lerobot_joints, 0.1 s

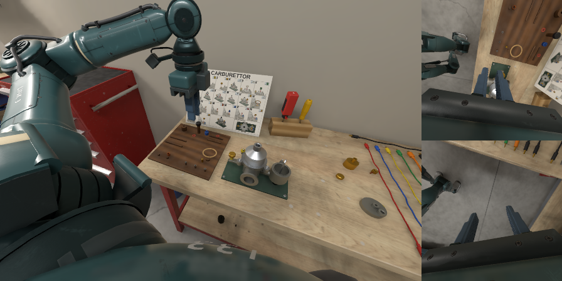R joints 122 79 -107 87 -85 106 -38, 406 -513 1078, -1 0 -100, 71 -71 -1, 57. L joints 122 72 -100 117 109 -103 -27, 363 319 1101, 1 -1 -100, 96 29 1, 16. Torso joints 397. Base. Head 38 42. Camera 96 52 1332, 59 46 -66, 61 -79 0
{"right_j1.pos": 121.7, "right_j2.pos": 79.3, "right_j3.pos": -106.5, "right_j4.pos": 86.6, "right_j5.pos": -84.8, "right_j6.pos": 105.5, "right_j7.pos": -37.8, "right_grip.pos": 52, "left_j1.pos": 122.2, "left_j2.pos": 72.0, "left_j3.pos": -99.8, "left_j4.pos": 117.3, "left_j5.pos": 108.5, "left_j6.pos": -103.4, "left_j7.pos": -26.7, "left_grip.pos": 15, "t1.pos": 396.9, "forward.pos": 0.0, "left.pos": 0.0, "turn_left.pos": 0.0, "pan.pos": 37.9, "tilt.pos": 41.5}

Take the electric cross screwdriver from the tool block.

{"right_j1.pos": 121.7, "right_j2.pos": 79.3, "right_j3.pos": -106.5, "right_j4.pos": 86.6, "right_j5.pos": -84.9, "right_j6.pos": 105.5, "right_j7.pos": -37.8, "right_grip.pos": 52, "left_j1.pos": 122.3, "left_j2.pos": 72.0, "left_j3.pos": -99.7, "left_j4.pos": 117.3, "left_j5.pos": 108.5, "left_j6.pos": -103.4, "left_j7.pos": -26.7, "left_grip.pos": 15, "t1.pos": 396.9, "forward.pos": 2.8, "left.pos": -16.3, "turn_left.pos": 4.6, "pan.pos": 37.9, "tilt.pos": 41.5}
